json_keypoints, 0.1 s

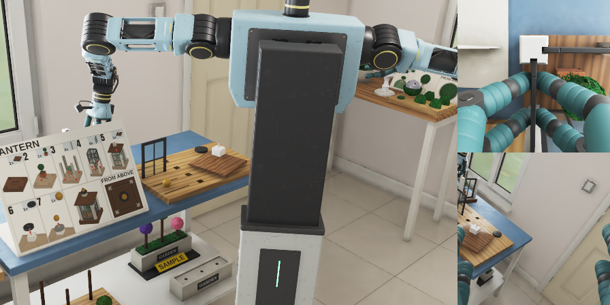R 490 -313 447, 30 95 -12, 88 -22 43, 112, tips 19 -66 131, 19 66 131, -19 66 131, -19 -66 131. L 296 593 167, -15 13 -98, 70 71 -2, 0, tips 19 7 130, 19 -7 131, -19 -7 130, -19 7 131. Base. Camera -1341 139 879, 91 1 -41, 3 -100 5
{"right": {"points": [454.3, -426.1, 461.6, 432.6, -298.0, 418.4, 547.9, -327.2, 474.9], "thumb": [18.6, -65.8, 131.2], "index": [18.6, 65.7, 131.2], "middle": [-18.6, 65.7, 131.2], "ring": [-18.6, -65.7, 131.2]}, "left": {"points": [314.9, 577.4, 284.8, 303.5, 599.9, 167.1, 289.4, 585.7, 167.4], "thumb": [18.9, 7.0, 130.3], "index": [18.6, -7.2, 130.6], "middle": [-18.6, -7.4, 130.4], "ring": [-18.6, 6.7, 130.7]}, "base": [0.0, 0.0, 0.000]}

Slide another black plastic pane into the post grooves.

{"right": {"points": [454.4, -426.3, 461.3, 432.7, -298.1, 418.3, 548.1, -327.3, 474.7]}, "left": {"points": [314.6, 577.0, 284.0, 303.4, 599.6, 166.3, 289.3, 585.4, 166.6], "thumb": [18.9, 6.1, 129.3], "index": [18.6, -4.7, 129.1], "middle": [-18.6, -4.9, 128.9], "ring": [-18.6, 4.3, 129.2]}, "base": [0.0, -0.1, 0.000]}
